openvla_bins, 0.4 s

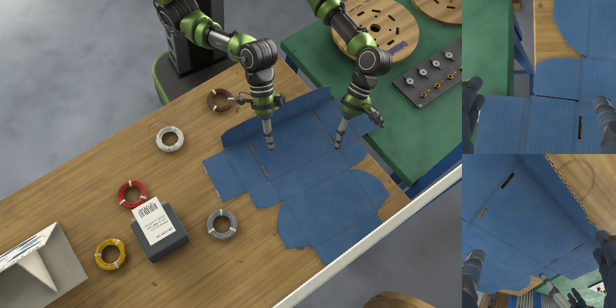R 128 -91 1246, 33 41 85, 19 -91 37, 126, tips 0 -75 145, 12 74 147, -12 74 147. L 386 -62 1307, 28 69 67, -87 47 -12, 126, tips 0 75 145, 12 -74 147, -12 -74 147. Base. Camera 1217, 0 -41 -91

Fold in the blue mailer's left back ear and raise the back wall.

136 165 159 125 146 138 255 128 128 128 128 128 128 128 128 128 186 118 132 123 132 126 255 128 128 128 128 128 128 128 128 128 128 128 128
